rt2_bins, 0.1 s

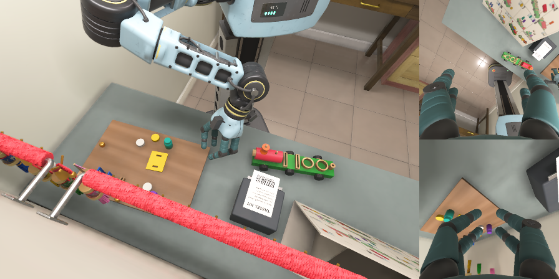R 409 -273 904, 17 -39 -91, 95 30 6, 23, tips 19 -20 131, 19 20 131, -19 19 131, -19 -20 131. L 539 206 1262, 0 0 -100, 0 -100 0, 112, tips 19 66 131, 19 -66 131, -19 -66 131, -19 66 131. Base. Camera 694 -369 1463, -49 14 -86, 23 97 3

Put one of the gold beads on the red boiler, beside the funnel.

0 129 112 127 118 130 149 200 128 128 128 128 128 128 128 128 128 128 128 128 128 128 128 128 128 128 0 128 128 128 128 128 128 128 128 128 128 128 128 128 128 128
